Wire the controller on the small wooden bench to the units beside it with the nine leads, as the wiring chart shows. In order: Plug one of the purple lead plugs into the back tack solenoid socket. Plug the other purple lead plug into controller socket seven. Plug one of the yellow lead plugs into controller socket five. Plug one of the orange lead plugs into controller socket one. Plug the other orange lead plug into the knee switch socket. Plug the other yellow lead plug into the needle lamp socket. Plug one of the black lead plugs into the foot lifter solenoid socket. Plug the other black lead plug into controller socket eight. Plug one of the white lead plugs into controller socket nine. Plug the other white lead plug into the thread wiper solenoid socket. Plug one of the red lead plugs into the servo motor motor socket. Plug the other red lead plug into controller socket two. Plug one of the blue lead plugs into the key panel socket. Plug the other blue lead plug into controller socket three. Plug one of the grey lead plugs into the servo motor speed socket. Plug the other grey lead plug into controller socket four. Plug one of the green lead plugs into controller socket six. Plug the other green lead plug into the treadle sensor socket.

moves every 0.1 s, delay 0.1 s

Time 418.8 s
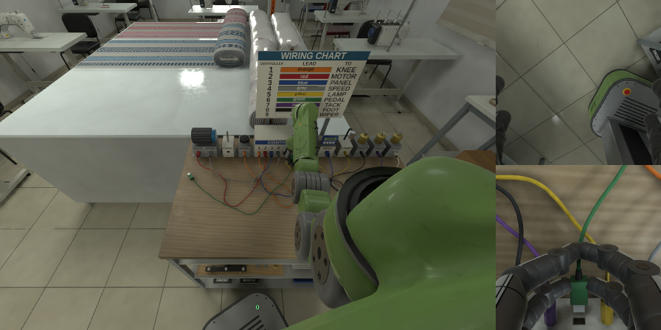C549 R551667401499600496400499497000t518497646i518506646m482514646r482486646e543614328 L358672228500600499561501579126t518574647i518426647m482426647r482574647e431632220 E470550

R500498504
R500498505
R500498506
R500499506
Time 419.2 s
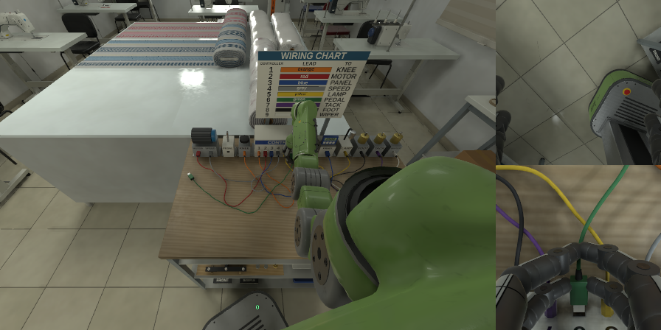C549 R551666404500600495400500497000t518497646i518506646m482514646r482486646e543612330 L358672228500600499561501579126t518574647i518426647m482426647r482574647e431632220 E470550

R500499506
R500499505
R500499506
R500499507
